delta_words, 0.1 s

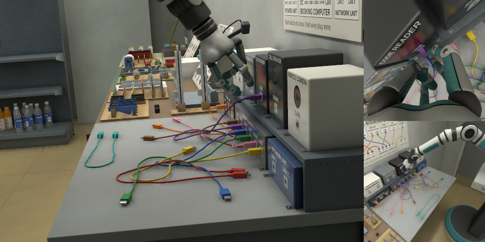R 141 204 1242, 55 84 4, -84 54 4, 44, tips 0 28 100, 25 -11 146, 17 26 150, -17 26 150, -24 -11 146. Base. Camera 379, -2 23 97, 100 7 0

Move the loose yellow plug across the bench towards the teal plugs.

R left 10 up 10 near 1 tipaway 5 cw 8 tipleft 1 open 7t500500500i499504500m504503499r496504499l501503500 B500500500
